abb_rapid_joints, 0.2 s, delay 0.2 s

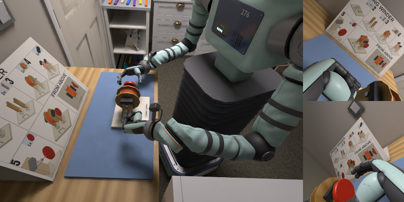R joints -5 17 -20 112 67 -14 43, 429 -82 100, 36 93 0, 93 -36 0, 67, tips 13 -1 104, 20 79 105, 6 79 105. L joints 16 18 -10 104 77 -68 86, 482 72 105, -1 -98 -20, -89 -8 45, 0, tips 18 -37 68, 14 -40 105, 5 -37 62. Torso joints 309. Base. Camera 540 411 548, -26 -61 -75, -93 36 4
T_ROB_R: MoveAbsJ [-5.5,16.6,-19.8,112.4,67.4,-14.0,43.1], vmax, fine, tool0;
T_ROB_R: g_MoveTo 67.2;
T_ROB_R: Set_thumb [12.5,-1.0,104.3];
T_ROB_R: Set_index [20.3,78.6,105.3];
T_ROB_R: Set_middle [5.6,79.1,105.0];
T_ROB_L: MoveAbsJ [16.2,18.0,-10.3,104.5,77.1,-68.3,85.8], vmax, fine, tool0;
T_ROB_L: g_MoveTo 0.0;
T_ROB_L: Set_thumb [17.9,-37.2,67.6];
T_ROB_L: Set_index [14.4,-40.2,104.6];
T_ROB_L: Set_middle [5.1,-36.8,62.4];
Set_torso [309.3];
Set_base [0.0,0.0,0.0];

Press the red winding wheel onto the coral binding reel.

T_ROB_R: MoveAbsJ [-9.9,23.3,-13.5,121.6,70.5,-18.7,49.9], vmax, fine, tool0;
T_ROB_R: g_MoveTo 80.6;
T_ROB_R: Set_thumb [12.6,-10.0,103.3];
T_ROB_R: Set_index [19.4,88.1,104.4];
T_ROB_R: Set_middle [5.6,89.1,105.0];
T_ROB_L: MoveAbsJ [16.5,23.0,-8.7,111.8,80.4,-72.6,94.0], vmax, fine, tool0;
T_ROB_L: Set_thumb [18.5,-37.5,67.9];
T_ROB_L: Set_index [14.0,-40.0,104.5];
T_ROB_L: Set_middle [5.1,-36.7,62.3];
Set_base [0.0,-0.1,0.0];
